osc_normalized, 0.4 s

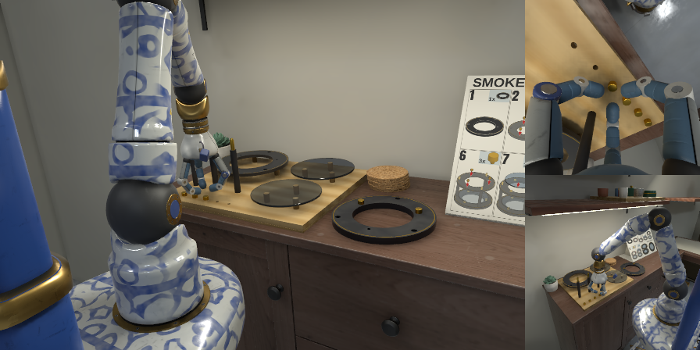R 400 198 40, 0 0 -100, -35 94 1, 24, tips 0 -20 133, 18 10 133, -17 10 132. Base. Camera -363 -544 431, 76 56 -33, 57 -82 -9

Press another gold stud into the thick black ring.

[-0.001, 0.002, -0.086, 0.000, 0.000, 0.000, 0.67, 0.000, 0.000, 0.000, -0.006, 0.001, 0.000, 0.000, 0.000, 0.000, 0.000, 0.000, 0.000]
